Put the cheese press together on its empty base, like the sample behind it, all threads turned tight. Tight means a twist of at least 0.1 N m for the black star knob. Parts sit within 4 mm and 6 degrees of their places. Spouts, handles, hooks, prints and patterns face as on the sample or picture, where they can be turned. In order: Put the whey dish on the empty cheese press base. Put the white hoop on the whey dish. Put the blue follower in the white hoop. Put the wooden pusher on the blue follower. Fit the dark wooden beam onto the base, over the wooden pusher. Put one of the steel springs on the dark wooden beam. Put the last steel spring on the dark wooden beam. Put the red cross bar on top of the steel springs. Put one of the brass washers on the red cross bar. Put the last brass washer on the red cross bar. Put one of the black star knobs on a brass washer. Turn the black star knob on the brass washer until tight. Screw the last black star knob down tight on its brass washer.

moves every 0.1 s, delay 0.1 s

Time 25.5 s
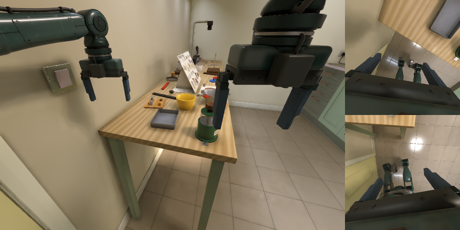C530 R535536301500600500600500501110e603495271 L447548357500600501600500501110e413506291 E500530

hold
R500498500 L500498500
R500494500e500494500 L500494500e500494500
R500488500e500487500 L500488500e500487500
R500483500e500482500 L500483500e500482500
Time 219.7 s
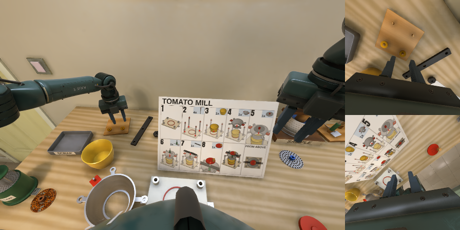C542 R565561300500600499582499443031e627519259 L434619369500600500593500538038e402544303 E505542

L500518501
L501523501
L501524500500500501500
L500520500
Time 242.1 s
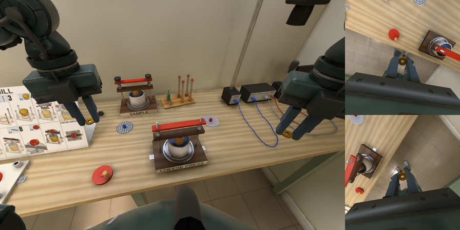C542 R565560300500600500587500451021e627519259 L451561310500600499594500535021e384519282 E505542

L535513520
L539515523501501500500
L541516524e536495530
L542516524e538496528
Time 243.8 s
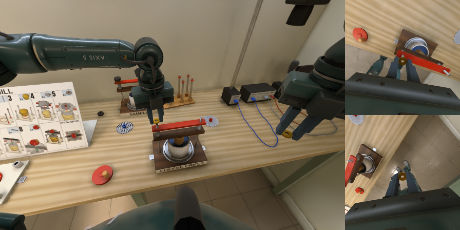C542 R565560300500600500587500451021e627519259 L486582331500600501594500534021e415522307 E505542

L500505500
L500504500
L500504500
L500504500
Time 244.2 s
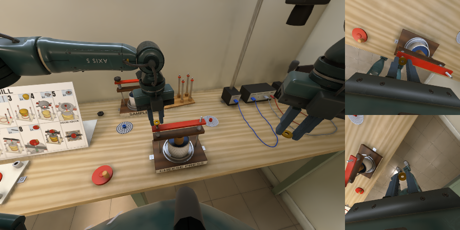C542 R565560300500600500587500451021e627519259 L486584331500600500594500534021e415523308 E505542

L500504500
L500503500
hold
hold
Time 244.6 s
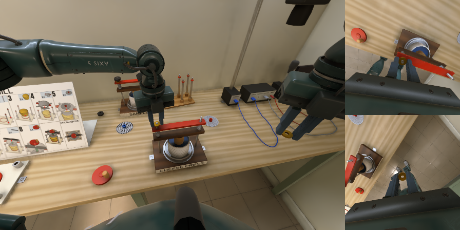C542 R565560300500600500587500451021e627519259 L486585331500600500594500534021e415523308 E505542

hold
L500504500
L500507500
L500508500
L500507500
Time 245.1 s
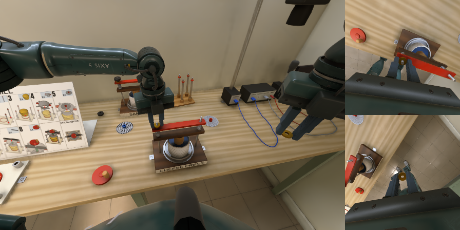C542 R565560300500600500587500451021e627519259 L486587331500600500594500534021e415525308 E505542

L500505499
hold
hold
hold
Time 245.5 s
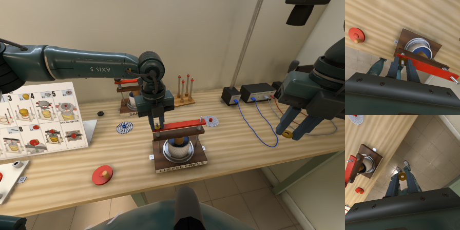C542 R565560300500600500587500451021e627519259 L486589331500600500594500534021e415525308 E505542

L500500501500500500514
hold
L500500500
hold
hold
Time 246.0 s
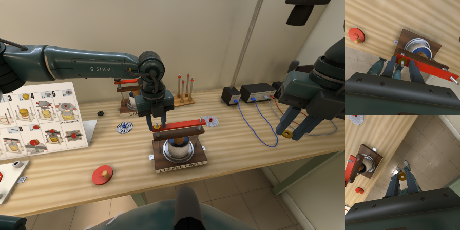C542 R565560300500600500587500451021e627519259 L486589331500600500594500534035e415525308 E505542

hold
L500489500
L500478500e501486497
L500472500
R499500501 L497471498
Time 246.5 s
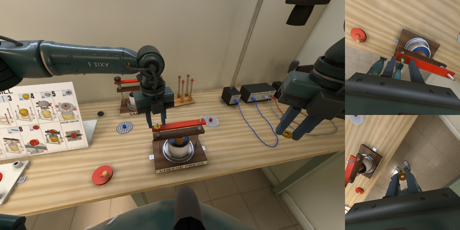C542 R565560300500600500587500451021e627519259 L486583331500600501594500534035e415521307 E505542

R493503507500497500500 L484474491500499501500
R486506515500494500500 L471478483500498500500
R477508523500491500500 L461481478500497500500
R471510529500489500500 L457483476499497500500
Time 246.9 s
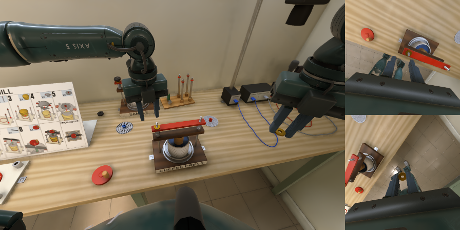C542 R561562304500600500590500456021e622518266 L478572326500600501593500536035e404517300 E505542

R468512533500487500500 L457484476499497500500
R467513535500486500500 L457485476499496500500e461501466
R466513535501486500500e468498534 L459486477e466502466
R466513535501486500500e466500532 L464487479499498501500
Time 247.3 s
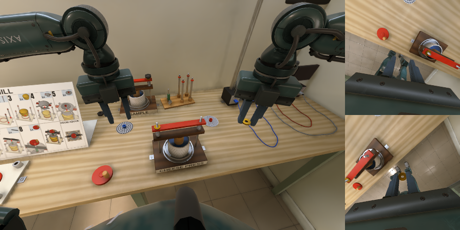C542 R546568319500600499597499475021e609517282 L459564315500600500591500541035e387518285 E505542

R466513536501486500500e465505531 L473490484500498501500
R467515535500486500500e465507528 L482493490500498500500
R471517531501487501500e468508523 L491497495
R476518525501489501500
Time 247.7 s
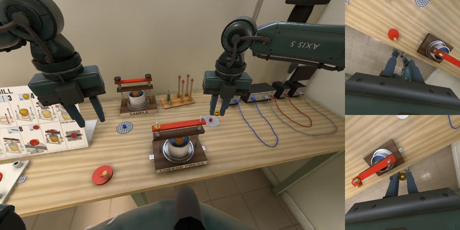C542 R531574334501600499600499496021e594520295 L448561309500600501590500543035e381520278 E505542

R487518515501493500500 L500500500
R495516506
R499509501500499500500
R500503500
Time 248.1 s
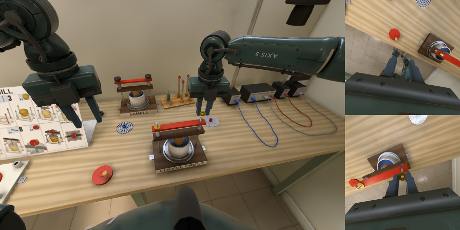C542 R526582339501600500600499505021e589524298 L448561309500600500590500543035e381520278 E505542

hold
hold
hold
R501502501501500501500
R500504501
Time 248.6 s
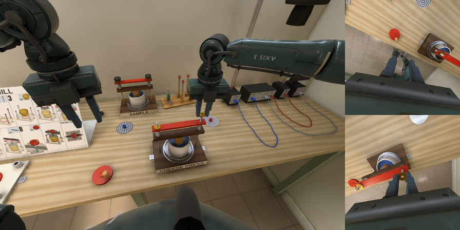C542 R526582339500600500600500505021e589524298 L448561309500600500590500543035e381520278 E505542

R500505501
R500505501
R500505500
R500505500
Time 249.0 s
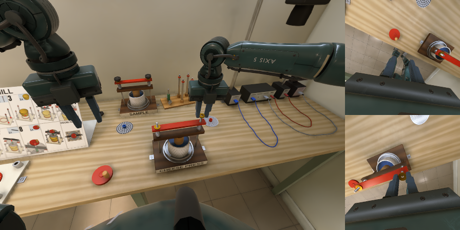C542 R526584340500600500600500505021e590525298 L448561309500600500590500543035e381520278 E505542

R500504500
R500504500
R500504500
R500503500
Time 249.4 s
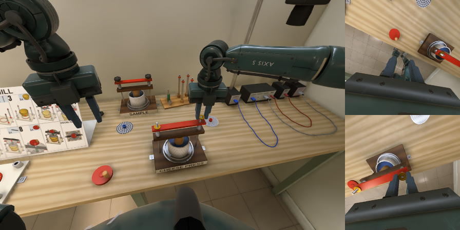C542 R526586340500600500600500505021e590526298 L448561309500600500590500543035e381520278 E505542

hold
hold
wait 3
R499499500
hold
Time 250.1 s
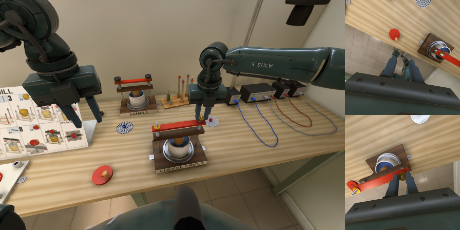C542 R526587340500600500600500505021e589526298 L448561309500600500590500543035e381520278 E505542

hold
hold
R500504500
R500507500
R500509500
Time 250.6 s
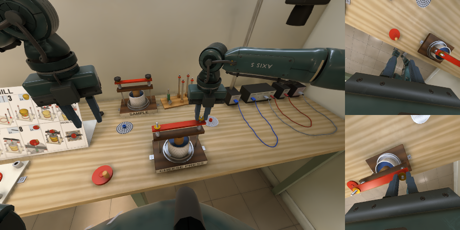C542 R526588340500600500600500505021e589527298 L448561309500600500590500543035e381520278 E505542

R500508500
R500505500
hold
hold
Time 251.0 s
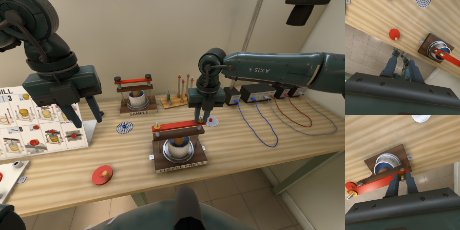C542 R526590340500600500600500505021e589528299 L448561309500600500590500543035e381520278 E505542

R500500500500500500514
hold
hold
hold
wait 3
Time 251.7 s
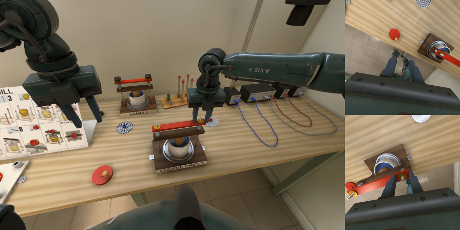C542 R526590340500600500600500505035e589528299 L448561309500600500590500543035e381520278 E505542

hold
R500490500
R500479500
R501472500
R503471497500501500500
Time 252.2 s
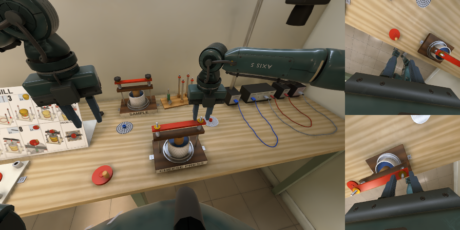C542 R526584340500600500600500505035e589524298 L448561309500600500590500543035e381520278 E505542

R513475487500506500500
R524480475500512500500e526485481
R531483468500515500500
R534485464499516500500
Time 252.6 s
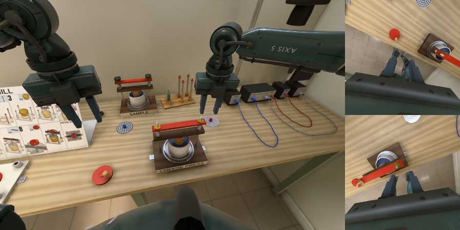C542 R533573332500600501600500493035e600518290 L448560309500600500590500543035e381520278 E505542

R535486463499517500500
R535487463499518500500
R535487463499518500500
R535487463499517499500
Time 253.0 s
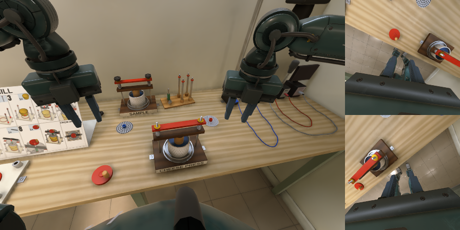C542 R549567316499600501595501467035e616517275 L448560309500600500590500543035e381520278 E505542

R532488466499515499500e526499462
R528489470500514500500e521502465
R522491477499511500500e516505473
R515495485499507500500
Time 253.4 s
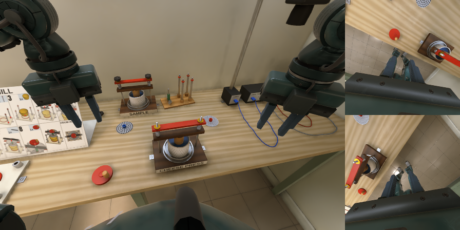C542 R562562302500600501585501447035e626519261 L448561309500600500590500543035e381520278 E505542

R507498493
hold
hold
hold
